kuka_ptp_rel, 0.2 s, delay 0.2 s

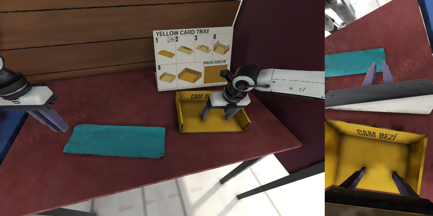R joints 92 47 -109 100 -101 66 -126, 515 -239 17, 20 1 -98, 3 -100 0, 100. L joints 112 74 -114 111 98 -83 -148, 403 358 106, 0 -7 -100, 5 100 -7, 20. Torso joints 332. Base. Head 0 49. Camera 147 0 499, 66 0 -75, 0 -100 0

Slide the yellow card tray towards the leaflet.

R: PTP_REL {A1 -0.85, A2 -6.48, A3 1.05, A4 -4.15, A5 0.05, A6 0.95, A7 3.30}
R: GRIP(100.3)
L: PTP_REL {A1 -0.03, A2 0.01, A3 -0.02, A4 -0.06, A5 0.00, A6 0.04, A7 -0.07}
